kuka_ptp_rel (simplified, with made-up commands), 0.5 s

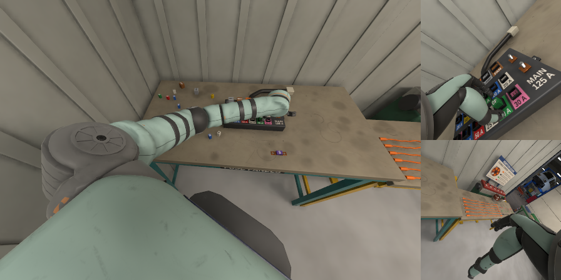R joints 110 123 -88 121 -122 93 -161, 356 -473 377, 0 0 -100, 91 -42 0, 81, tips 13 -10 103, 18 89 104, 3 90 105. L joints 56 19 -45 71 48 -110 116, 593 120 63, 2 2 -100, -82 -57 -2, 21, tips 12 -16 104, 12 -62 105, 5 -37 57. Torso joints 339. Base. Camera 72 40 576, 44 33 -83, 57 -82 -3

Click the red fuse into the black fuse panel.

R: PTP_REL {A1 0.01, A2 0.01, A3 0.04, A4 0.07, A5 -0.03, A6 0.07, A7 0.03}
L: PTP_REL {A1 -0.40, A2 2.16, A3 3.58, A4 5.27, A5 3.19, A6 -5.88, A7 -0.10}
L: SET_thumb({thumb_x -0.4, thumb_y 0.3, thumb_z 0.9})
L: SET_middle({middle_x 0.0, middle_y 0.0, middle_z 2.4})
